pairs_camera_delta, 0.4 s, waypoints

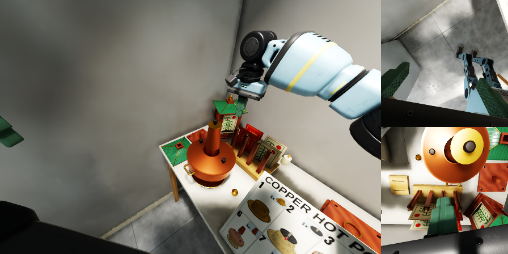R 181 -54 472, -1 79 62, -74 -42 52, 0. L -356 11 218, 0 78 62, 98 12 -16, 110. Base. Camera 609, 0 -79 -62

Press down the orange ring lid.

R: position x=+75 y=+12 z=+28 rotation rx=+0.4 ry=-10.6 rz=-8.8 | L: position x=+0 y=+0 z=+0 | base forward=+0 left=+0 turn_left=+0.0
